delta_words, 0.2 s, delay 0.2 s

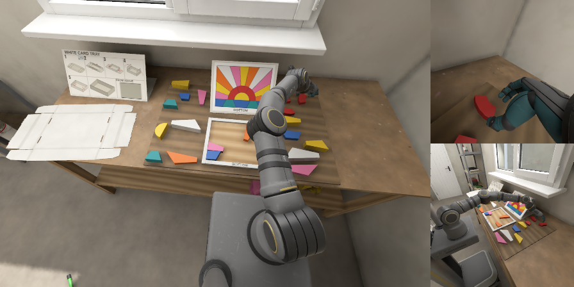R 425 613 638, 7 92 38, 100 -7 -1, 43, tips 13 11 104, 18 67 105, 3 67 105. Base. Camera 692, 0 86 51, 100 0 0

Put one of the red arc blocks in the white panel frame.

R right 16 down 19 away 13 tipaway 2t500500500i500500500m500500500 B500500500
